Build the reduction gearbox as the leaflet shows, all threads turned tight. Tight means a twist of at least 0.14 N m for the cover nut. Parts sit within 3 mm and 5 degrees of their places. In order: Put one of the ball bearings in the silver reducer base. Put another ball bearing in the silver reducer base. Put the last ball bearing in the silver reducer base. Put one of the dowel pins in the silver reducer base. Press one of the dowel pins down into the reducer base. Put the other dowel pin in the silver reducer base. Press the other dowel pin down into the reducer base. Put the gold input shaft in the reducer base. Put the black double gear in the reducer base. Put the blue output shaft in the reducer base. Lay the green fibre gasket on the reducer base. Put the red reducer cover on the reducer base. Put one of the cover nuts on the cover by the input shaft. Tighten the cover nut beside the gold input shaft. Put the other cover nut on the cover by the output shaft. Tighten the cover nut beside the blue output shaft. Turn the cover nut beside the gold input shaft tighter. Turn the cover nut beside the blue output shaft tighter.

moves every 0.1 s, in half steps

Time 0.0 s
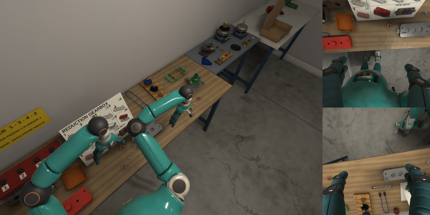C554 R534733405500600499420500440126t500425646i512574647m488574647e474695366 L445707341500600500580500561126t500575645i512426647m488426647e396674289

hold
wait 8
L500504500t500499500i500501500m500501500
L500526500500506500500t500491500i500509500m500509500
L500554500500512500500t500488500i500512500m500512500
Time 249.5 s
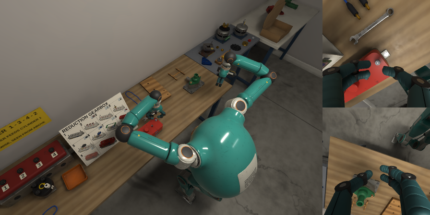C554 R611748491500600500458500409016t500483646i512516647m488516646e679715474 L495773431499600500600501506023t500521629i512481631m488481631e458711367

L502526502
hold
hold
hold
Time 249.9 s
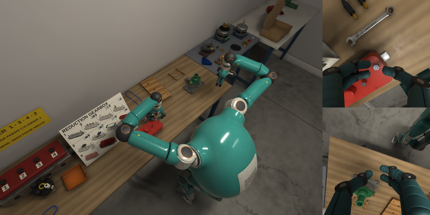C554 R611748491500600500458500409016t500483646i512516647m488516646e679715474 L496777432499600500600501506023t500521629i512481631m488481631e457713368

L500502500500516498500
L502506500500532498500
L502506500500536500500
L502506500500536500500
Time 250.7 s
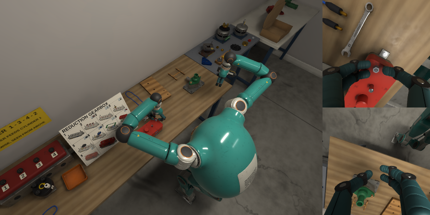C554 R611748491500600500458500409016t500483646i512516647m488516646e679715474 L496779432501600500595499468023t500521629i512481631m488481631e457716368

L500510498
hold
hold
L500500500t500495500i500504500m500505500
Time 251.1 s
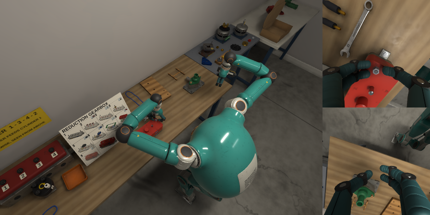C554 R611748491500600500458500409016t500483646i512516647m488516646e679715474 L496781431501600500594500467022t500521629i512481631m488481631e457717368

Lt500494500i500505500
Li500505500m500505500
Lt500497500i500505500m500506500
Lt500497500i500505500m500505500
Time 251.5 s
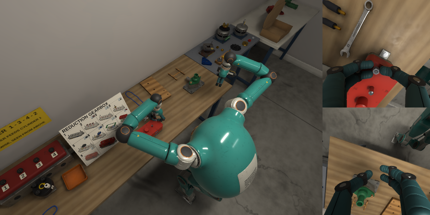C554 R611748491500600500458500409016t500483646i512516647m488516646e679715474 L496781431501600500594500467012t500515629i512487631m488486631e457717368

Li500505500m500506499
Lt500501500i500505500m500500499
Li500505500
Lt500500499i500502500m500501499
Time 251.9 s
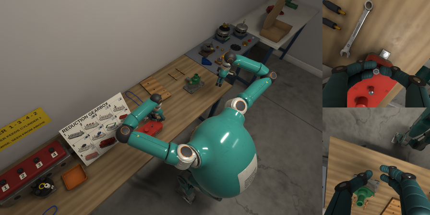C554 R611748491500600500458500409016t500483646i512516647m488516646e679715474 L496781431501600500594499467008t500515630i512493631m488487631e457717368

Lt500491495i500505496m500509496
Lt500483490i500511492m500515492
Lt500480486i500515489m500520488
L500500500500502500500t500482487i500510493m500519488
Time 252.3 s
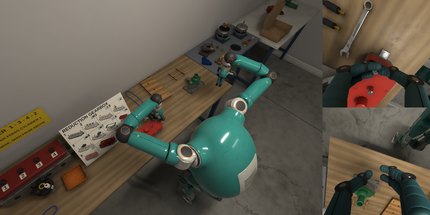C554 R611748491500600500458500409016t500483646i512516647m488516646e679715474 L496781431501600500594500467000t500511629i512502624m488487631e457717368

L500502500500516500500t500483488i500506497m500520488
L500502500500530500500t500485490i500503499m500519490
L500502500500536500500m500519489e500500500
L500502500500538500500t500483488i500505497m500521488
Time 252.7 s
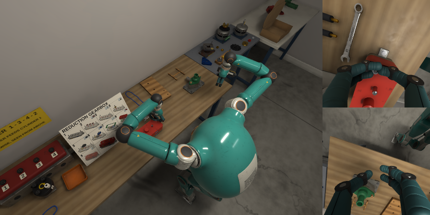C554 R611748491500600500458500409016t500483646i512516647m488516646e679715474 L497781431500600500587500451000t500511629i512502626m488487632e457717368

L500502500500538500500t500481485i500507495m500523485
L500502500500536500500t500480485i500508495m500524485
L500502500500524498500t500479484i500508494m500525484
hold
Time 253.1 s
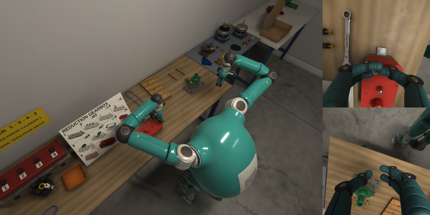C554 R611748491500600500458500409016t500483646i512516647m488516646e680715474 L497781431500600500573500432000t500510629i512503625m488487632e457718368

L498502502
L498502502500500500500
L498502502500502500500
L498502502500516500500
L500502500500530500500
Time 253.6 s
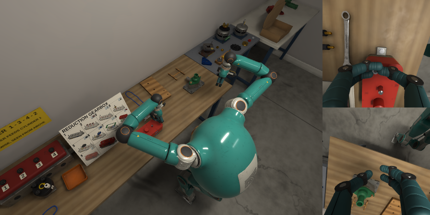C554 R611748491500600500458500409016t500483646i512516647m488516646e680715474 L497781431500600500569500428000t500510629i512503625m488487632e457718368

L500502500500536500500e500498500
L500502500500538500500
L500502500500538498500
L500502500500536498500
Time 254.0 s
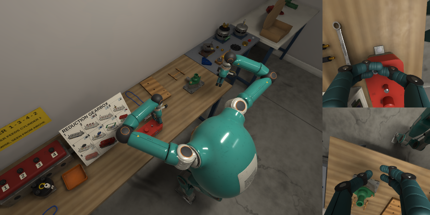C554 R611748491500600500458500409016t500483646i512516647m488516646e679715474 L497781431500600500551500414000t500510629i512503625m488487632e457718368

L498502502500524500500
hold
L498502502t500479484i500508494m500526482
hold
L498502502500502498500
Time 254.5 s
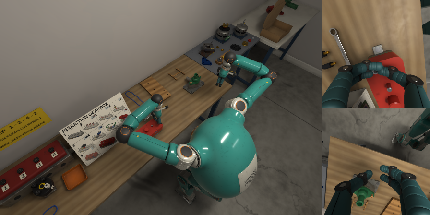C554 R611748491500600500458500409016t500483646i512516647m488516646e679715474 L497781430500600500539500408000t500510629i512504626m488487633e456718368

L498502502500514498500
L498504500500528500500
L498504500500534500500
L500504500500534500500
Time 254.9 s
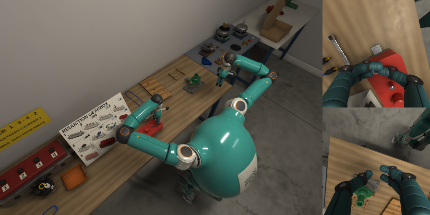C554 R611748490500600500458500409016t500483646i512516647m488516646e679715474 L497781430500600500524500403000t500510629i512504626m488487633e456719368

L500504500500534500500
L500504500500532498500e500496498
L498504502500522498500
hold
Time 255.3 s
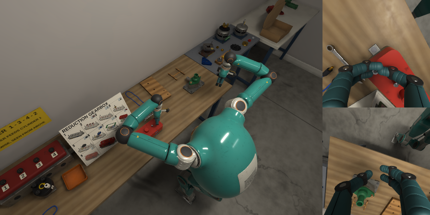C554 R611748490500600500458500409016t500483646i512516647m488516646e679715474 L497781430501600500504500400000t500510629i512504626m488486633e456718368

L498504502
hold
L500504502500504500500
L500504502500516500500
L498504500500526500500
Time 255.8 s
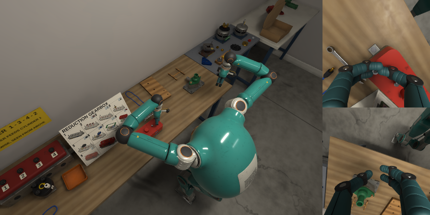C554 R611748490500600500458500409016t500483646i512516647m488516646e679715474 L497781430500600500499500400000t500510630i512504626m488486633e456718368

L498504502500520500500
hold
L500504502
Lt500479485m500527481
hold
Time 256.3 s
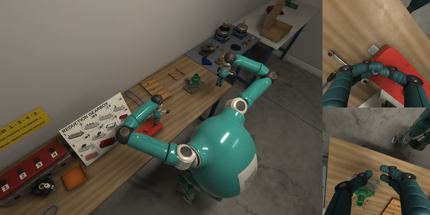C554 R611748490500600500458500409016t500483646i512516647m488516646e679715474 L497781430500600500491500400000t500510630i512504626m488486633e456719368

L500504502500508498500
L500504502500512498500
hold
hold
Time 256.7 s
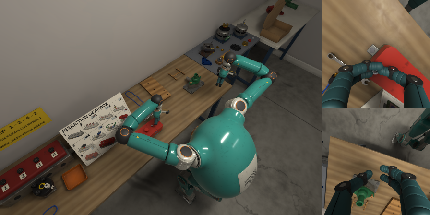C554 R611748490500600500458500409016t500483646i512516647m488516646e679715474 L497781430500600500487500401000t500510630i512504626m488486633e456719367

L500504502500496500500t500484489i500506496m500522486
L500502502500490500500t500494497i500502499m500508496
Lt500501500i500499500m500499500
L498500502t500502500i500498500m500498500
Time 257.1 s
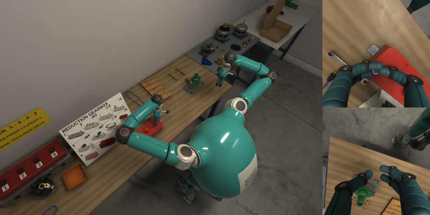C554 R611748491500600500458500409016t500483646i512516647m488516646e679715474 L497781430500600500491500400000t500511630i512503626m488486633e456719367

L498492502t500504500i500497500m500496500
L500480500t500501500i500499499m500499500
L502466498t500506500i500486502m500495499
L508456494t500512500i500479503m500488498
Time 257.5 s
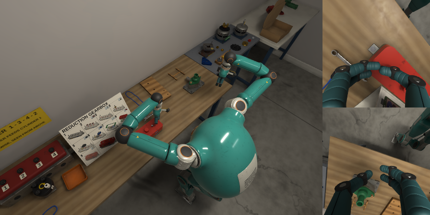C554 R611748491500600500458500409016t500483646i512516647m488516646e679715474 L497775430500600500491500400010t500516630i512496627m488482633e456717367

L522446478500502500500t500520501i500470504m500481502
L537440459498504500500t500520507i500472510m500481509
L545436449498506500500m500487507
L547436449500508500500i500488507m500495503e508458484
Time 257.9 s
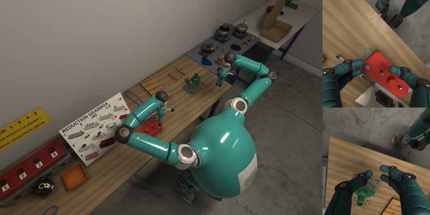C554 R611748491500600500458500409016t500483646i512516647m488516646e679715474 L504764422500600500488500401054t500536635i512467636m488463639e457710365

L535444461e510458486
L521454474
L510472488498502498500
hold
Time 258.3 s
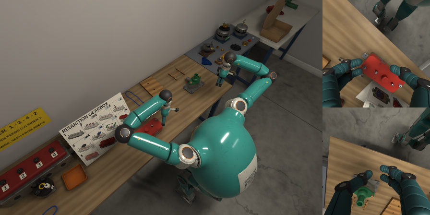C554 R611748491500600500458500409016t500483646i512516647m488516646e679715474 L510754416500600500486500401059t500538637i512462639m488462639e458704362

Lt500501500
hold
hold
hold
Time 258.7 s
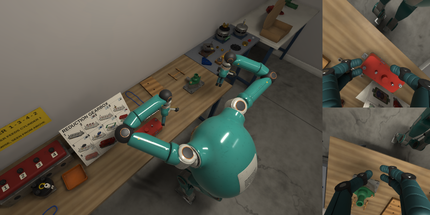C554 R611748491500600500458500409016t500483646i512516647m488516646e679715474 L510754416501600500485500401060t500539637i512462639m488462639e458704362

hold
hold
hold
hold
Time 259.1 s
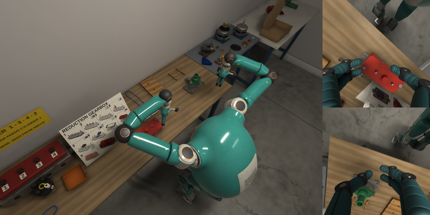C554 R611748491500600500458500409016t500483646i512516647m488516646e679715474 L510754416501600500485500401060t500539637i512462639m488462639e459704362

done
